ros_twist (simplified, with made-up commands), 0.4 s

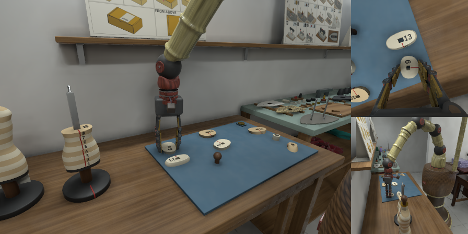R 643 147 32, 1 0 -100, 43 90 1, 53. Camera 148 473 355, 76 -55 -34, -58 -81 1

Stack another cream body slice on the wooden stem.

twist: {linear: {x: 0.001, y: 0.005, z: 0.042}, angular: {x: 0.00, y: 0.00, z: 0.04}}
gripper: {position: 0.048}
